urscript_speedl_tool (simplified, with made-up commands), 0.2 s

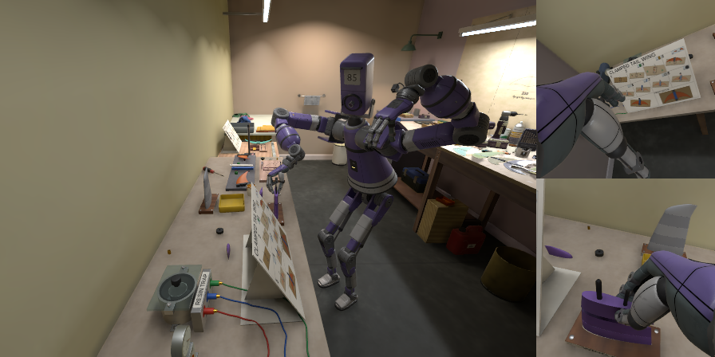R 38 560 1065, -2 90 -43, -100 0 3, 9, tips 14 32 124, 23 56 126, 6 56 125, -10 43 56. L 379 223 792, 0 100 0, 89 0 45, 96, tips 15 12 123, 21 -106 124, 4 -106 125, -13 -107 122. Base. Camera 698, 0 42 91, 100 -1 0

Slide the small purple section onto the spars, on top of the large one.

right: speedl(in_tool([-0.014, 0.003, 0.037, 0.00, 0.00, 0.00]), a=5)
right: rq_move(255)
right: set_thumb([0.000, 0.000, 0.000])
right: set_index([0.000, 0.000, 0.000])
right: set_middle([0.000, 0.000, 0.000])
right: set_ring([0.000, 0.000, 0.000])
left: speedl(in_tool([0.000, 0.000, 0.000, 0.00, 0.00, 0.00]), a=5)
left: rq_move(0)
left: set_thumb([0.000, 0.000, 0.000])
left: set_index([0.000, 0.000, 0.000])
left: set_middle([0.000, 0.000, 0.000])
left: set_ring([0.000, 0.000, 0.000])
set_base([0.000, 0.000, 0.00])
